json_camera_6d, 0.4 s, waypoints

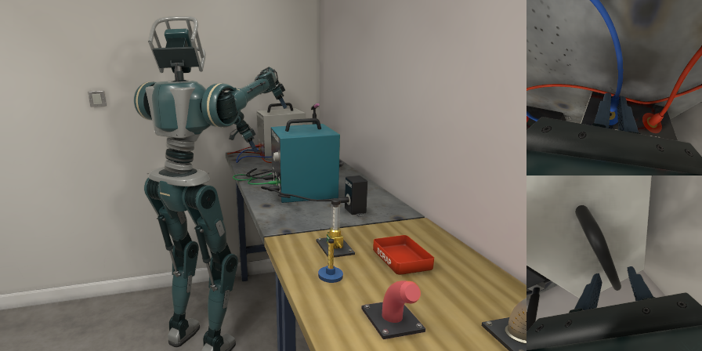R 115 -407 2289, 43 67 60, -20 -58 79, 47. L -47 -147 2283, 45 82 36, -22 -29 93, 13. Base. Camera 1487, -3 -95 -30
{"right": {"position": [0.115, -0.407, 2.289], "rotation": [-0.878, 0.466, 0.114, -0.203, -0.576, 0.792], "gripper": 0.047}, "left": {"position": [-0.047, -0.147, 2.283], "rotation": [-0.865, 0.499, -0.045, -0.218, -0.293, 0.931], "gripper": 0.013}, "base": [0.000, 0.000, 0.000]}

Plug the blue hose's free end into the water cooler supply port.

{"right": {"position": [0.115, -0.407, 2.289], "rotation": [-0.878, 0.466, 0.113, -0.203, -0.576, 0.792], "gripper": 0.000}, "left": {"position": [-0.033, -0.149, 2.286], "rotation": [-0.864, 0.500, -0.053, -0.227, -0.293, 0.929], "gripper": 0.000}, "base": [0.000, 0.000, 0.000]}
